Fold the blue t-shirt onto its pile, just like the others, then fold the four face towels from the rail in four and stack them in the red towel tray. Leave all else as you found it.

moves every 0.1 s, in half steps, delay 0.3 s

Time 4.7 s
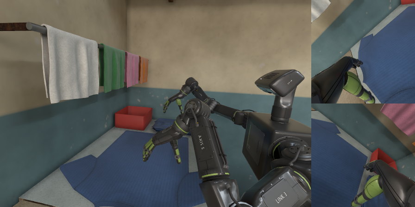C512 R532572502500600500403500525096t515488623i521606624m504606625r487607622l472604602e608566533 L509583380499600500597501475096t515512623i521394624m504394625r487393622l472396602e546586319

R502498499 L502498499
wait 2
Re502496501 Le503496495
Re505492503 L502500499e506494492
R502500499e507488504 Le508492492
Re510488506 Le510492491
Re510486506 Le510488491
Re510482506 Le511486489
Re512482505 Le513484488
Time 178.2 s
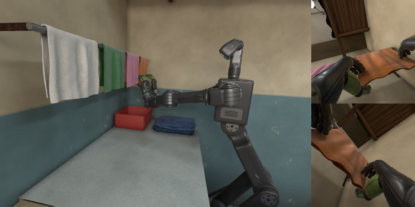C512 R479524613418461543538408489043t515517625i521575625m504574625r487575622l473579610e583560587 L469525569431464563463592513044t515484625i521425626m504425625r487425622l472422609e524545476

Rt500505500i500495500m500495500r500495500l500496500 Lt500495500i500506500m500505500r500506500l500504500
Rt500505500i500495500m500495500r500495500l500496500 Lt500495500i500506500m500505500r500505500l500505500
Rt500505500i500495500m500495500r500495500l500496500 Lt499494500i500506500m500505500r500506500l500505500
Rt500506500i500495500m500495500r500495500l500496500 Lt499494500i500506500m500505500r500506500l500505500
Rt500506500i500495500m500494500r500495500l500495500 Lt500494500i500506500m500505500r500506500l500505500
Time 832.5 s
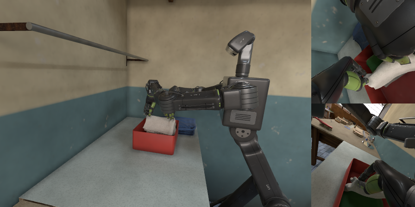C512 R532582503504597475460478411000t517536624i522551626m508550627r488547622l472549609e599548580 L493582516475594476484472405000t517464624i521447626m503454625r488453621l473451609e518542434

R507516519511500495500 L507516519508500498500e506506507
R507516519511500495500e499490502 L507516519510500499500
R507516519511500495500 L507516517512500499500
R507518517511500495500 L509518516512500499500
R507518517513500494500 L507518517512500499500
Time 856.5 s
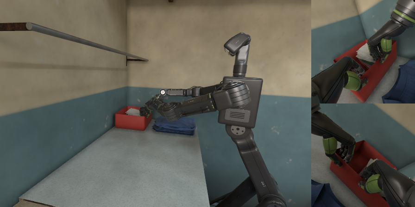C512 R489597583491599490401490493000t516540624i521554625m504550623r488549621l472551610e593547581 L484598562502592540577524441000t515462624i519446626m504450623r487452622l473450609e526558454

R505496495t500496500i500504500m499504500r500505500l500505500 L504496493t500504500i500496500m500495500r500495500l500495500e496490501
R505498495t500489500i500509500m500509500r500515501l500518500 L505498495t499512500i500486499m500487501r499482500l500485500e499492502
Rt499491500i500510499m500512501r500511500l500514500 Lt499511500i501487498m500487501r500482501l500483500
Ri500506500r500509500 Lt500506500i501492499m500490501r500488500l500488500
Rm500505501r500505500 Li501499500m500495501r501495500l500494500
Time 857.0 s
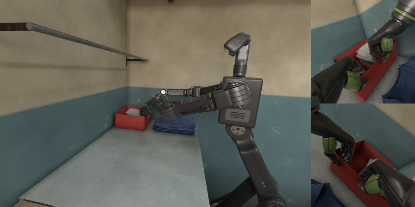C512 R490597583490599490401490493009t516534624i521560625m503556623r488555621l472558610e593547581 L484598561501592540577525441012t515468624i519439626m504444623r487445622l473443610e524556453

hold
Ri500499500
Rm501500501
hold
hold
hold
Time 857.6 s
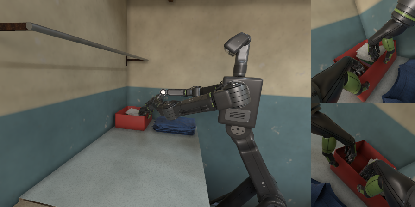C512 R490597583491599490401490493022t515528624i521565625m504565626r488566622l472568610e593547581 L484598561502592540577525441026t515474624i521432625m504433625r488432622l473430610e524556453

R503496495
R502496493 L502496493
R500496494
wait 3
R503488497 L503488497
R504478499 L504476499e495482503
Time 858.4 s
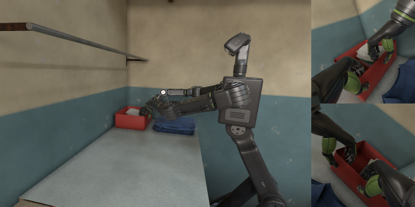C512 R490597582491599490401490493022t515528624i521565625m504565626r488566622l472568610e593547581 L485598561502592540577525441026t515474624i521432625m504433625r488432622l473430610e524556453

R504466499 L502466499e489468505
R503458497 L504460499e488462503
R505454497 L505454495m500499500e487462499
R506454492 L506452490e486468495
R508454483 L508454483e486476485
R511456478 L510456475
